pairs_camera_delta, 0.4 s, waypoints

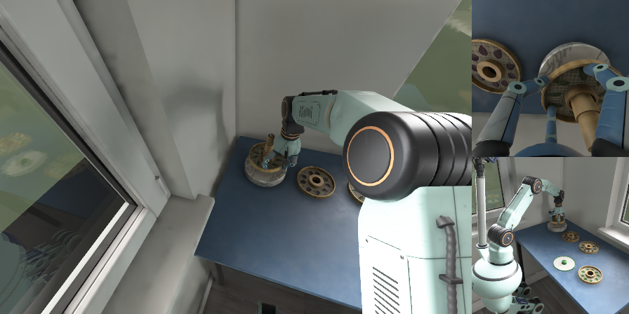R 177 28 724, 0 67 75, -73 -51 46, 77, tips 0 -11 148, 54 35 146, -55 35 147. Base. Camera 1437, 0 -66 -75

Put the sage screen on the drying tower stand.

position x=+0 y=+7 z=+8 rotation rx=+0.1 ry=+0.0 rz=+0.0 grip=-1 thumb thumb_x=+0 thumb_y=+12 thumb_z=-6 index index_x=+9 index_y=-6 index_z=-1 middle middle_x=-9 middle_y=-7 middle_z=-1 | base forward=+0 left=+0 turn_left=+0.0
